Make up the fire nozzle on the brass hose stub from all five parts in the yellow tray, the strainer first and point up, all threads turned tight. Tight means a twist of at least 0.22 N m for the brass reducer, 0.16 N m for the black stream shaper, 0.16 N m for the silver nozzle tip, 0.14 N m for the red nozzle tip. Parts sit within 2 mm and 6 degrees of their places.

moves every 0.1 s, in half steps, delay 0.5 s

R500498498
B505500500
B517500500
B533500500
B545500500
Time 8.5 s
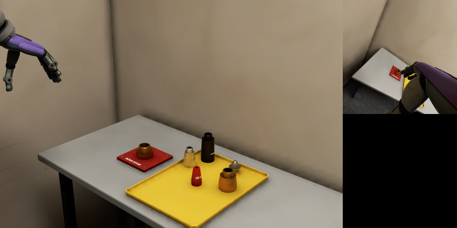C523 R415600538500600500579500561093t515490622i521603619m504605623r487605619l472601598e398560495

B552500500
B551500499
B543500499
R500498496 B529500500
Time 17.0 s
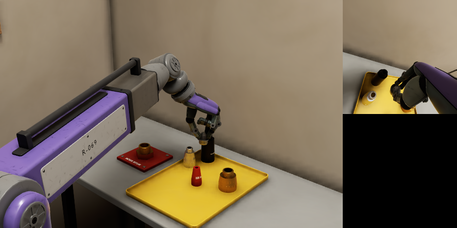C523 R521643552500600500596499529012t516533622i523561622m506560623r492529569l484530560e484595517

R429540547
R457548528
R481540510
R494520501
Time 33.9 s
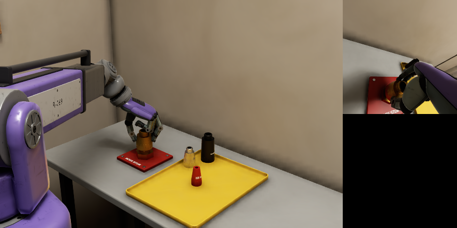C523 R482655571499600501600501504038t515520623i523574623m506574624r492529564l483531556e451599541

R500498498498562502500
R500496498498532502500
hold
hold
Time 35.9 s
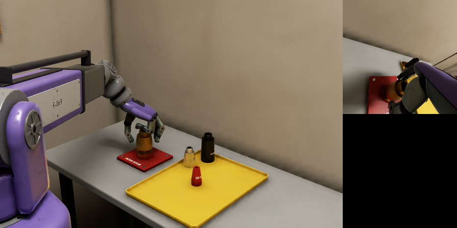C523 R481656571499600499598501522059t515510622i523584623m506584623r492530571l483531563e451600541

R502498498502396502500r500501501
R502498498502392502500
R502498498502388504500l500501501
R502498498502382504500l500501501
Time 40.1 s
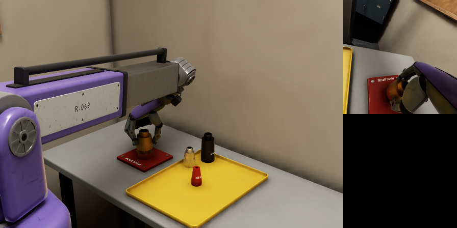C523 R481657571500600499400500509041t514518622i524573623m506574623r492529570l484530560e498602552

R500498496502614498500
R500498496502610498500
R498498496500604498500
R498500498500600498500
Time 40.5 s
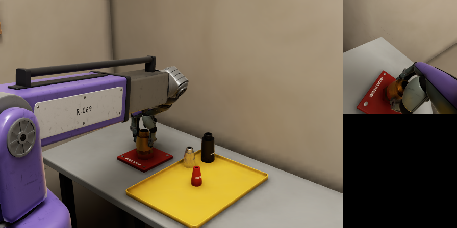C523 R481657571500600499439501580041t515517622i524573623m506574623r492528566l483531557e492602531

R498500498500602498500
R498498498500606498500
R500498498500610498500
R500498498500616498500
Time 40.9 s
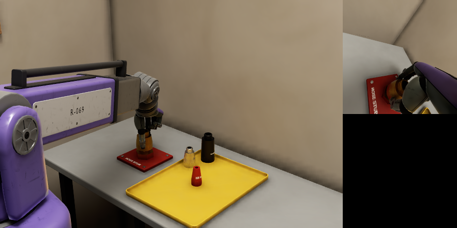C523 R481657571499600499513501599041t515518622i524573623m506574623r492528565l483531557e475601521

R500498498498618498500
R500500498498620498500
R500498498498620500500
R500498498498620500500
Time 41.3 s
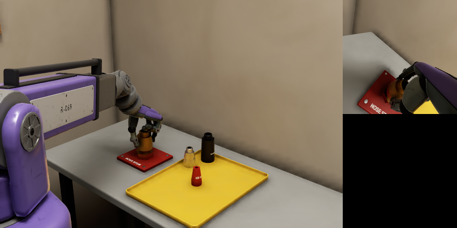C523 R482657571499600500575501566041t515518622i524573623m506574623r492528565l483531557e460601525

R498498498498620500500
R498500498498620502500
R500498498498608502500
R500498498498590502500
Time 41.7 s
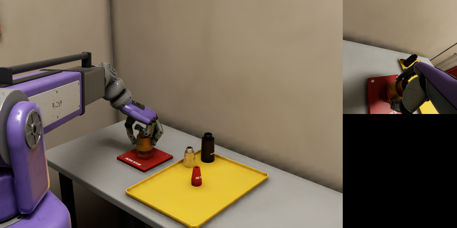C523 R482657571500600501600500490041t515518622i524573623m506574623r492528565l483531557e451602542

R498498498498560502500
hold
hold
Rt501516497
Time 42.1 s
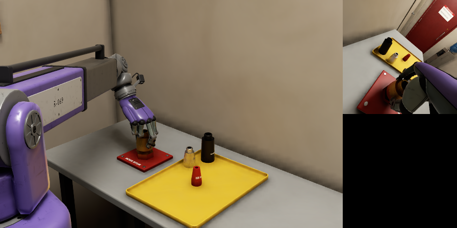C523 R482657571500600501560501420041t515518622i524573623m506574623r492528565l483531557e456602563

Rt500508499i499494500m500495499
R500498500500496500500t500499500i500501500m500501500r500499500
R500498500500472500500r500500499
R500498500500446500500m500501500r500501500
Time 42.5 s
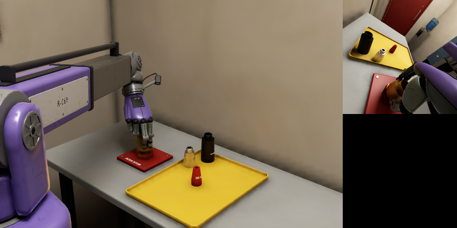C523 R482657571500600500529500404041t515517622i524573623m506573623r492528565l483531557e465603572

R498498500502416500500t500499500i500500499r500501500
R498498500502396500500t500498500i500501500m500501500
R498498498502384498500t500495500i500505500m500505500r500500501l500500501
R498498498500382498500t500494500i500509500m500509499r500500503l500500506
R498498498502382498500t500497500i500507500r499502506l499500505
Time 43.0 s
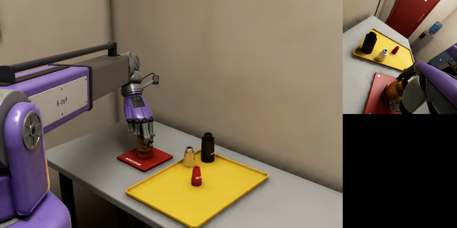C523 R482657571500600500541500409044t515516622i524575623m506575623r492527565l483531557e464603571

R498498498502380500500i500504500m501503500r499502506l499501509
R498498496502382500500r499501506l500501505
R498498496502382500500r500500505
R498498496504386500500r500501503l500501502
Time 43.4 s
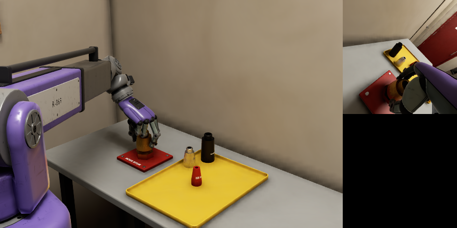C523 R482658571499600500591501458050t516513622i524578623m506579623r492528566l483531558e453602558

R498498496504390500500r500501502l500501502
R500496496504396500500r500501502l500501505
R502496496504398502500
R502496496504400502500l500500502
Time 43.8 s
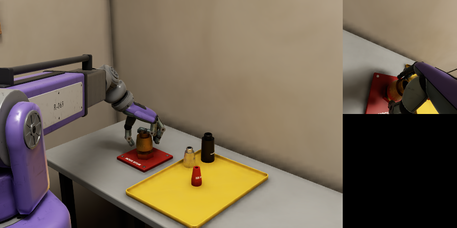C523 R481658571499600498592501538058t515511622i524584623m507584623r491530574l482531565e453602536

R502498498502396502500l500500501
R502498498502392502500l500500501
R502496498502388504500
R502496496502386504500
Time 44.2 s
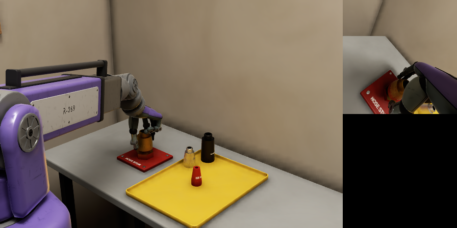C523 R481658571501600499541501591058t515511622i524584623m507584623r492531577l482532569e464601522

R502498498500382504500
R500498498500380504500
R502496498498380504500
R502496496498382502500
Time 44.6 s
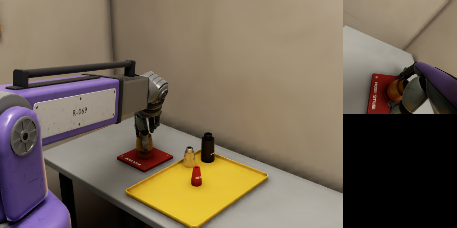C523 R481658571502600500470501595058t515511622i524584623m507584623r492531578l482532570e480602522

R502498498498382502500
R502498498498386502500
R502496498496402502500
R500496498496428500500
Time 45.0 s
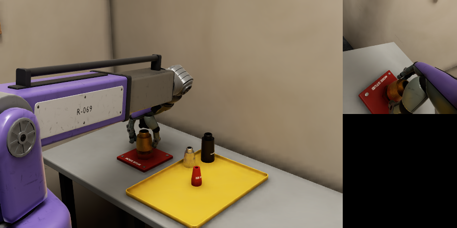C523 R481658571501600501410501543058t515511622i524584623m507584623r492531578l482532570e495602537

R500496498498460500500
hold
hold
Ri500499500m500499500
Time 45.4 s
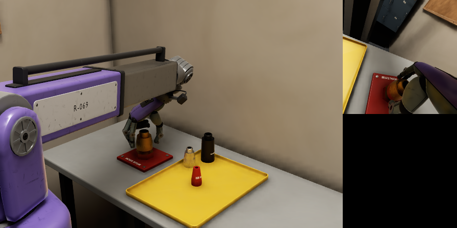C523 R482658570500600501406501465058t515511622i524584623m507584623r492531578l482532570e497603558

Rt500503500i500495500m500496500
Rt500504500m500495500
Ri500495500m500495500
Rt499503500i500495500m500494500
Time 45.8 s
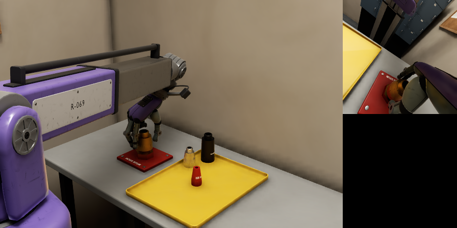C523 R482658570500600500418500443058t515511622i524584623m507584623r492531578l482532570e494603566

Ri500495500m500494500
Rt500502500i500495500m500494500
Rt500503500i500495500m500499499
Rt500503500i500498500
R500498498t500501500m500497499
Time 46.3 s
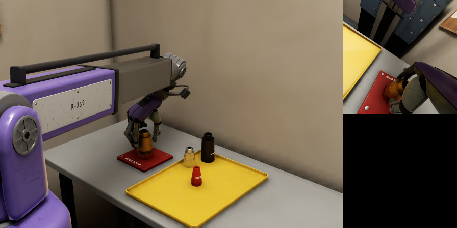C523 R482658571500600500418500443049t516515622i524579623m507579623r492531578l482532570e494603566

Rt501507499i499496500m499492499r500500497l500500499
Rt501514497i499492499m499489498r500499496l501499496
Rt501518496i499490498m499488497r500499496
R500498498500520500500t501519496i499489498m500487497r500499496l502499496
R500498498500548500500r500499496l502500496
R500498498500578500500r500499496
R500498498500602500500r500499496l501499496
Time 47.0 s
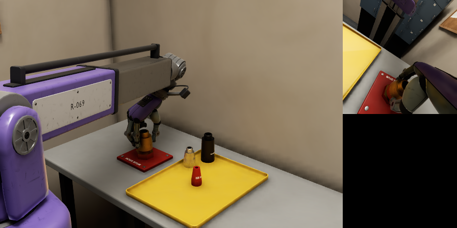C523 R482658570500600500418500443043t515517622i524574623m507575623r492531578l482532570e493603566

R500498498502616500500r500499496l500499496
R500498498502620500500
R500498498502620500500t502519496r500499496l500500497
R500498498502620500500r500499496
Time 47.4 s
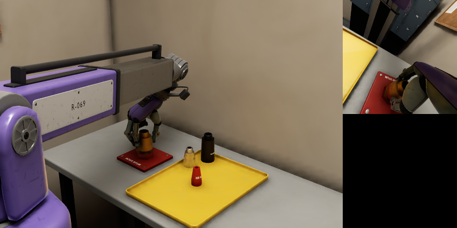C523 R481658570500600500410500456040t515518622i524573623m506574623r492530574l483531565e495603563

R500498498502620500500
R500498498502620500500r500500497l500501499
R500500498502616498500
R500500498500612498500
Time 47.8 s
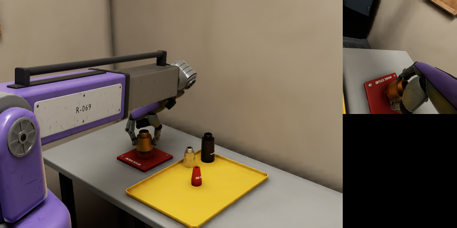C523 R481658571500600499404501529040t515518622i524573623m507574623r492529569l483530560e498602544

R500498496500608498500r500501498
R500500496500604498500
R498500496500602498500
R500500498500606498500
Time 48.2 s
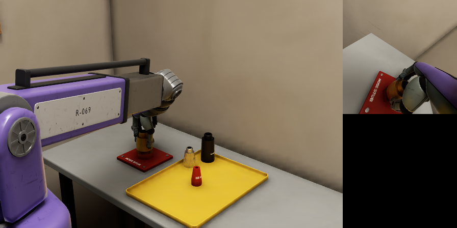C523 R481658571499600499456501590040t515518622i524573623m507574623r492528566l483530558e487602526

R500500498500610498500
R500500498500618498500
R500500498498620498500
R500500498498620498500
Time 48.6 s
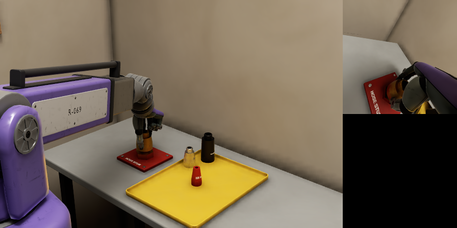C523 R481658571499600499529501596040t515519622i524573623m507575624r492529565l483531557e470601521

R500500496498618498500
R500500496498620500500
R500500498498622500500
R500500498498620500500
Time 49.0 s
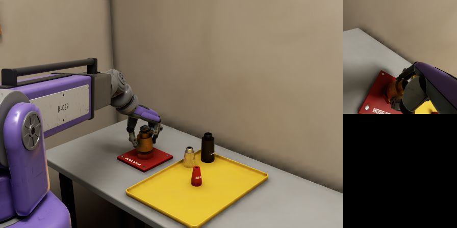C523 R482658571498600500587501549040t515519622i524573623m507575624r492529565l483531557e455602530

R500500498498616502500
R500500496498600502500
R500498498498578502500
R500498498498548502500
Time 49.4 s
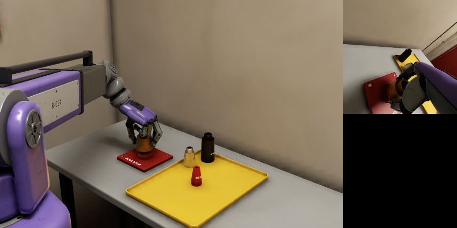C523 R482658571500600501595501469040t516519622i524573623m507575624r492529565l483531557e451602551

hold
hold
hold
Rt501509498i499495499m500493498
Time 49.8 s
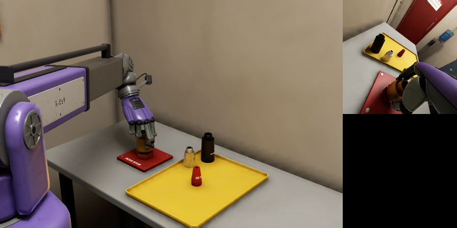C523 R482658571500600501552501415040t515519622i524573623m507575624r492529565l483531557e461603569

R498498498500494500500t500501500i500501500m500501500r500500499
R498498498500470500500t500499500r501500500
R500498500500444500500m500501500r499500500
R500498500500414500500t499499500i500501500r499500500
R498498498502392500500m500501500
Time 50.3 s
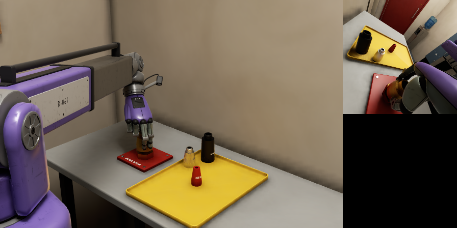C523 R482658571500600500526500404040t515519622i524573623m507575624r492529565l483531557e466603572

R498498498502378498500t499495500i500505500m500505500r500500501
R496498498502376498500t500493500i500508500m500509499r500500503l499501504
R498498498500376498500t500495500m500507499r500499506l500500506
R498496498502378498500t500498500m500503499r499502509l500500510
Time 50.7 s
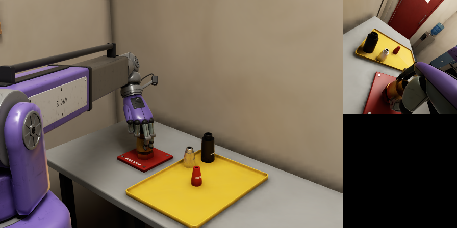C523 R482658571500600500544500410043t516517622i524575623m507576624r493529565l483531557e462603570

R498496498502376498500l500500506
R496498496502378500500m500499500r500501504
R498498496502382500500r500501503l500501502
R500496496504388500500r500501503l500501502
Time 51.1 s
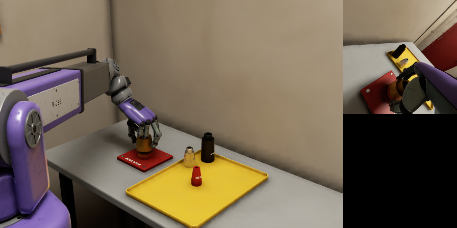C523 R482658571499600500591501458049t515514622i524578623m507579624r492529565l483531557e452603552

R500496496504396500500l500501505
R502496496504400502500i499500500
R502496496504400502500
R502496498502392502500l500500501
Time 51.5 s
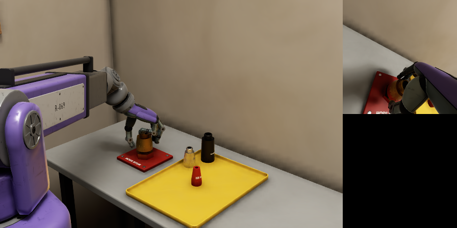C523 R481658571500600499591501541058t515511622i524583623m507584623r491530575l482531566e455602531

R500496498502386502500
R502496498502382502500
R502496496502380504500
R502498498500378504500
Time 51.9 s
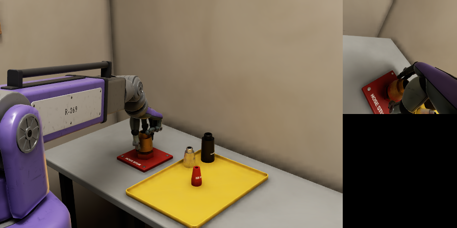C523 R481658571500600498530501595057t515511622i524583623m506584623r491531578l482532570e468602521

R502498498500376504500
R502496498500376502500
R502496496498378502500
R502498498498376502500
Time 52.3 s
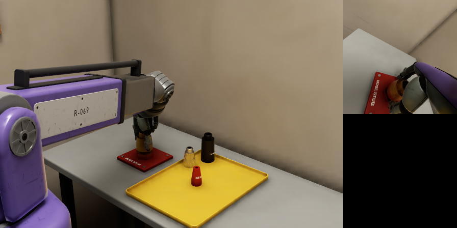C523 R481658571502600499455501589057t515511622i523583623m506584623r491531578l482532570e486602525

R502498498498380502500
R502496498498398500500
R500496498498422500500
R500496500498456500500
